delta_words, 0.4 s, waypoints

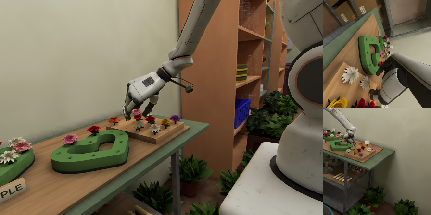R -115 203 726, -36 81 47, -80 0 -61, 35, tips 21 27 176, 21 105 178, 9 61 105, -14 57 94, -31 56 84. Base. Camera 318, -1 24 97, 100 6 0

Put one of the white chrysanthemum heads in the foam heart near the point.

R right 5 down 32 away 2 cw 1 open 1t500501500i500500500m500500500r500500500l500500500 B500500500
